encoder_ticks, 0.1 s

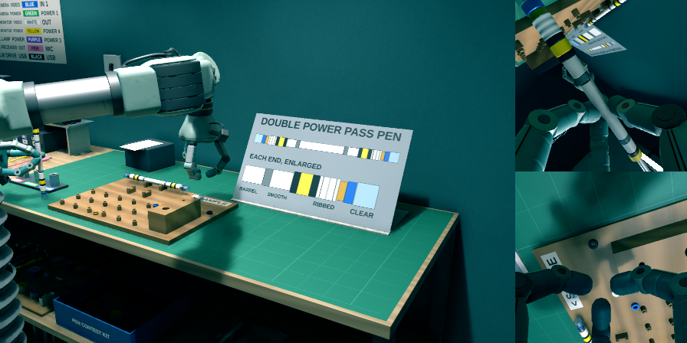R joints 98 42 -99 79 -117 105 51, 575 -298 103, 0 1 -100, -66 75 1, 19, tips 0 -18 133, 15 9 133, -14 8 132. L joints 72 68 -111 122 -100 -32 89, 456 142 117, 53 -85 1, 85 53 0, 5, tips 0 16 147, 5 -6 143, -6 -6 143. Torso joints 290. Base. Camera -281 -974 446, 82 50 -29, 52 -85 0
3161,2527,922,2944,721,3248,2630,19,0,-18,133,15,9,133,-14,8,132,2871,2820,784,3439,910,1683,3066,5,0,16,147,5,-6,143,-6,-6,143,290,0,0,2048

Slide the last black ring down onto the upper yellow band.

3095,2535,922,2920,711,3179,2605,19,0,-17,132,15,9,133,-14,8,132,2870,2819,782,3436,909,1684,3068,0,0,-4,136,-9,5,132,9,5,132,290,0,0,2048
